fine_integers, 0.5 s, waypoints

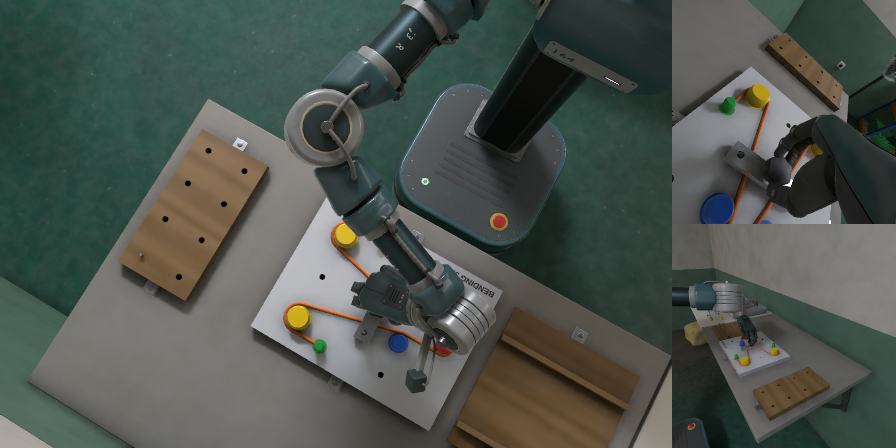R 529 -71 68, 1 1 -100, 6 -100 -1, 27, tips 15 26 124, 24 68 125, 6 67 125, -10 43 56, -22 42 51. Base. Camera 622 -97 1184, -16 -9 -98, -50 87 0
52945,-7108,6767,-31339,-952,-90,2684,1510,2593,12424,2418,6804,12490,629,6750,12477,-1031,4276,5597,-2188,4175,5113,0,0,0

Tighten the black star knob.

52855,-7102,6713,-31134,4167,26,1290,1952,5092,11621,2224,5625,12154,546,5417,11968,-1051,4305,5566,-2150,4177,5129,8,-6,0
